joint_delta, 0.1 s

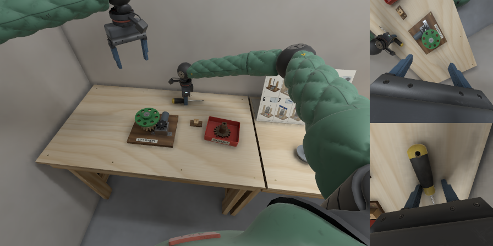R joints 80 38 -106 77 -94 67 -35, 889 -278 12, -1 -1 -100, 97 -24 -1, 50. L joints 95 27 -83 104 -85 98 -84, 722 -24 414, 2 2 -100, -31 95 1, 90. Torso joints 765. Base. Head -18 49. Camera 140 -27 720, 62 -20 -76, -31 -95 0

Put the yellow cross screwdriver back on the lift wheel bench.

R517509506520505518506540 L500500500501500500501500 B500500500 E501500
